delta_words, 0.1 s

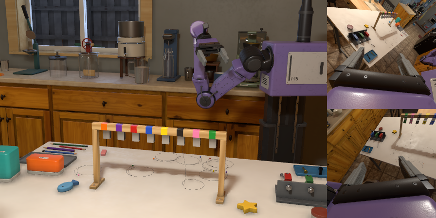R 224 201 1695, 29 57 -77, -95 6 -31, 94. L 753 225 1411, -87 43 -24, -40 -32 86, 94. Camera 574, 0 24 97, 100 -1 0

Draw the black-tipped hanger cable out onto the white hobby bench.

R left 11 up 9 near 17 tipaway 4 cw 4 tipright 5 L right 0
